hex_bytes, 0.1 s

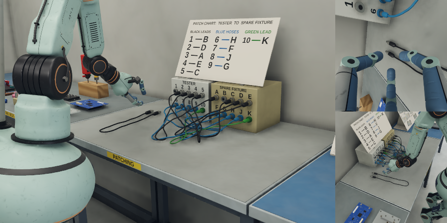R -129 317 1418, 54 64 54, -62 74 -25, 35, tips 0 -26 147, 22 13 147, -22 13 147. Base. Camera 415, -1 26 97, 100 4 0

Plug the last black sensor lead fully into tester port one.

7F97E889281B7B96BFBFB800800800800800800800800800800800800
